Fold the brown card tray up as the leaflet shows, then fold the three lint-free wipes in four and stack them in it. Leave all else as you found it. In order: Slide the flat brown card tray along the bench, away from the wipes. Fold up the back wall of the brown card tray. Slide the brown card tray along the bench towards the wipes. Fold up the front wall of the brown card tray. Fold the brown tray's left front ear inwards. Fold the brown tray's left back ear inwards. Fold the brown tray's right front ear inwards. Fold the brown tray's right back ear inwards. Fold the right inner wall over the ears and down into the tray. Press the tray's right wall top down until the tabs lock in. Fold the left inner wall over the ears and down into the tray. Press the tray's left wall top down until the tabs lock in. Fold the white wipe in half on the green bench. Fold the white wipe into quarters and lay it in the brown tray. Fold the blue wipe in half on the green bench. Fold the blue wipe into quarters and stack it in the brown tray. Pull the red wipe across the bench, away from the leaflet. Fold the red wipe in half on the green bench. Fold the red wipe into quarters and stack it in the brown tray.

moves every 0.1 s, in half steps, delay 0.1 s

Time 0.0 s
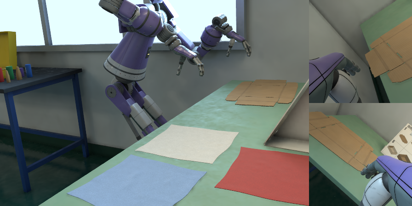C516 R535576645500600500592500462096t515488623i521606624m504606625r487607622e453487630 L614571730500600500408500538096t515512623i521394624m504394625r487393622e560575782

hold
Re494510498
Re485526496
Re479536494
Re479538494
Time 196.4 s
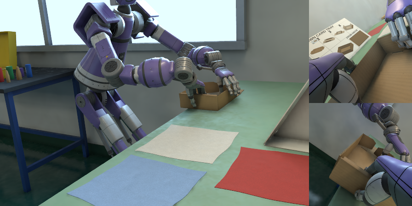C516 R534601596505599511551488585004t516545623i522563625m504564624r488564621e453559591 L573600620509594467475534591096t513515620i521395624m504394625r487393622e542563728

R505498504488500505500t500523488r500495498
R505500504488500507500 Lt508501500
R505502504485500508500
R505502504485500508500 Lt509501500i499500500
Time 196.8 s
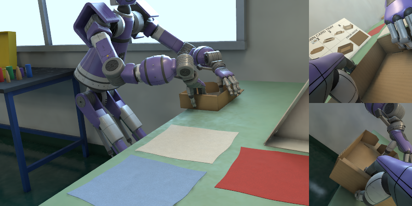C516 R534601596501600503551497586004t515545623i522563625m504564624r487563621e454558591 L573600620509594467475534591096t513515620i521395624m504394625r487393621e542563728

R505504504485500508500
R505506504488500507500 L498526501
R503506503490500507500 Lt509502500
R504508501490500506500
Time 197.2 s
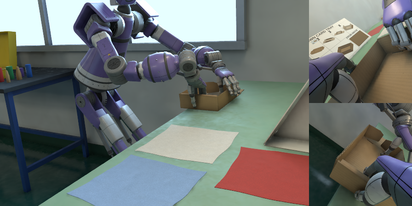C516 R534601596495600493551508585004t515544623i522562624m504563623r487562620e456557591 L574600620510594467475534591096t514515620i520394624m504394625r487393621e542563728

R504508501493500504500 Lt510502500i501500500
hold
hold
hold
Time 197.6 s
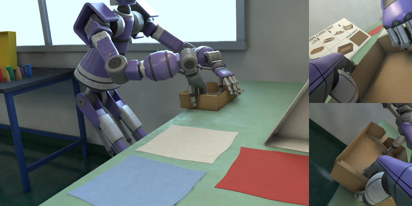C516 R534601596493599488551514585004t515543623i522562624m504563623r488562620e457557591 L574600620510594467475534591096t514515620i521394624m504394625r487393622e542563728

R502510499
R502516499
R502522501
R502524501
R502526499t504529484m500496499r500499500 Lt510502500
R502528499
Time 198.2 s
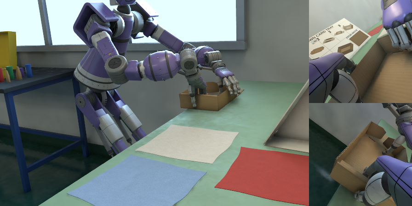C516 R534602596494599489551513585004t516543623i522561624m504562623r488561620e457557591 L573600620510594467475534591096t514515620i521394624m504394625r487393622e542563728

Lt511502500
R500528500
hold
hold
R500530500
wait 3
Lt511502500
hold
hold
L502500499
L501494498
L502476494
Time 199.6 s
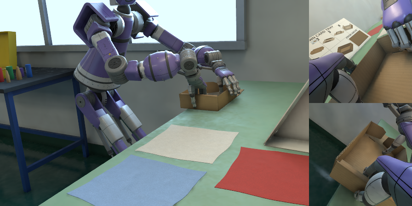C516 R534602596494599489551513585004t516543623i522561624m504562623r488562620e457557591 L573599620509594468475533591096t517515621i521394624m504394625r487393622e543562728

R500528500 L504458495t496498502
L503446497496496499500t491497502
L498452501498494499500t491496502
R500528500499500504500 L482458512498490499500
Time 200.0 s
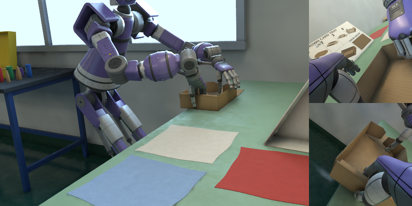C516 R535602596494599489551513585004t517543623i522561624m504562623r488562620e457557591 L573591619510593466474536590096t520514623i521394624m504394625r487393622e544561729

L465460519498488499500
L450468530498488499500
L441470533498488499500
L436478534498486499500
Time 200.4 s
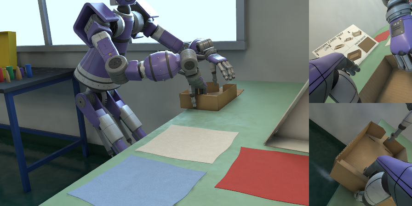C516 R535602596493599489551513585004t517543623i522561624m504562623r488562620e457557591 L566583624513593465467537587096t515512623i521394624m504394625r487393622e542564734

L435484532496486499500
L437496526496488499500
L436502521497490497500
L433508516495490496500e462532510
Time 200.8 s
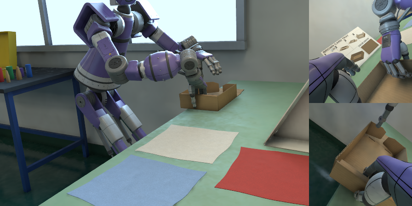C516 R535602596493599489551513585004t517543623i522561624m504562623r488562620e457557591 L553578631518591464460541582096t515512623i521394624m504394625r487393622e536570739

L430512513495490496500
L428516511495490496500
L427516507495490496500
L428518505495490496500
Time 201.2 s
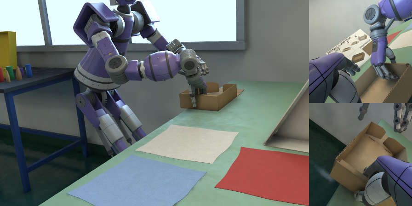C516 R535602596493599489551513585004t517543623i522561624m504562623r488562620e457557591 L538580634523589461455545577096t515512623i521394624m504394625r487393622e526578740

L429520501493490496500
L438522497493488496500e438532493
L444524492495488496500
L451528490495490496500
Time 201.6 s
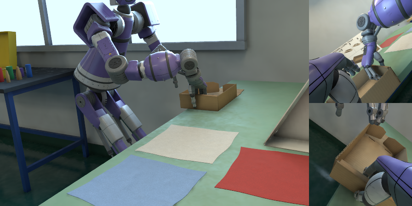C516 R535602596493599489551513585004t517543623i522561624m504562623r488562620e457557591 L524583635529586459451551571096t515512623i521394624m504394625r488393622e513586740

L460530487493490494500
L465540484493490494500
L466550480495490495500
L471558477495492495500
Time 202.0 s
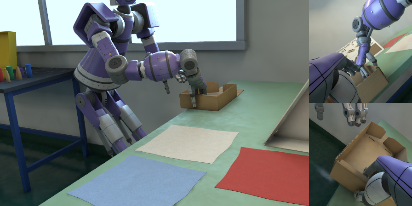C516 R535602596493599489551513585004t517543623i522562624m504562623r487562620e457557591 L514589633536583457447556564096t515512623i521394624m504394625r488393622e501590738

L476556475495492496500e465506490
L483548479495494496500e476504489
L490538483497494497500e482504491
L494524490
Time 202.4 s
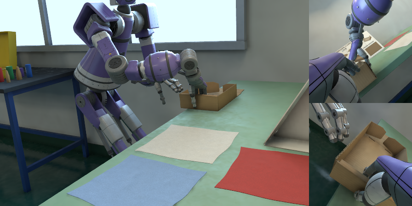C516 R535602596493599489551513585004t517543623i522562624m504562623r488562620e457557591 L509600628541580457446560559096t515512623i521394624m504394625r488393622e493592736

hold
hold
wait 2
L505502497
L507502496
